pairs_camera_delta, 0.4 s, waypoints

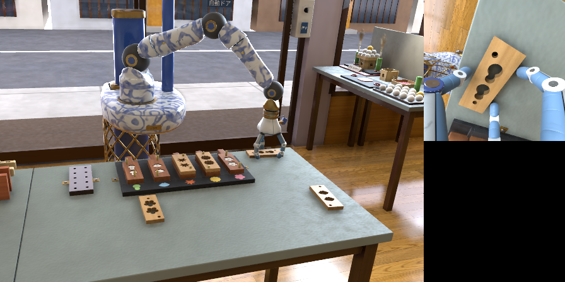R 215 46 1647, -6 92 38, 22 38 -90, 84, tips 0 -50 147, 43 25 147, -44 25 147. Base. Camera 664, 5 -93 -37

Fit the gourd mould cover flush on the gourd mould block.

position x=+0 y=+0 z=+0 grip=-31 thumb thumb_x=+0 thumb_y=+14 thumb_z=+0 index index_x=-12 index_y=-7 index_z=+0 middle middle_x=+12 middle_y=-7 middle_z=+0 | base forward=+0 left=+0 turn_left=+0.0
